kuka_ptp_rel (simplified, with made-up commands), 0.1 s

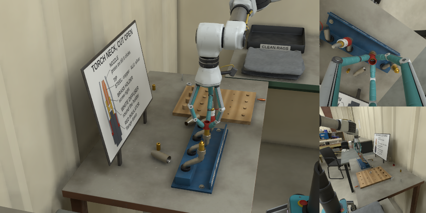R joints 75 -15 -94 70 76 -85 1, 492 278 165, -1 1 -100, 7 100 1, 17, tips 0 -15 199, 12 7 199, -13 8 199. Torso joints 503. Base. Camera 394 1449 869, 18 -86 -48, -98 -20 -2

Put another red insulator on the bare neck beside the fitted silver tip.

PTP_REL {A1 -0.16, A2 -0.17, A3 -0.12, A4 -0.38, A5 -0.10, A6 0.16, A7 -0.16}
GRIP(1.8)
